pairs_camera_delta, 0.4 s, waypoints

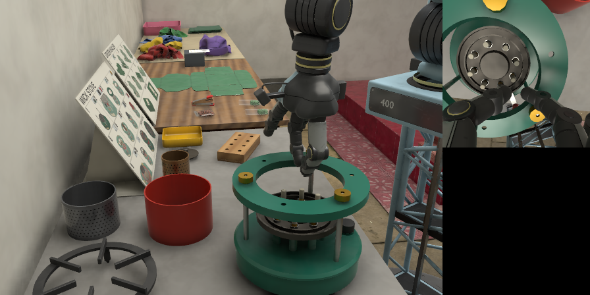R 156 24 819, 0 89 46, -22 -45 87, 13, tips 0 -19 176, 30 120 160, 0 17 178, -30 120 161. Base. Camera 540, -3 -92 -39

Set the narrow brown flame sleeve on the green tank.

position x=-11 y=-30 z=-3 rotation rx=-0.4 ry=+0.0 rz=-0.1 grip=-1 thumb thumb_x=+0 thumb_y=+1 thumb_z=+0 index index_x=+0 index_y=+3 index_z=-3 middle middle_x=+0 middle_y=+0 middle_z=+0 ring ring_x=+0 ring_y=+4 ring_z=-4 | base forward=+0 left=+0 turn_left=+0.0
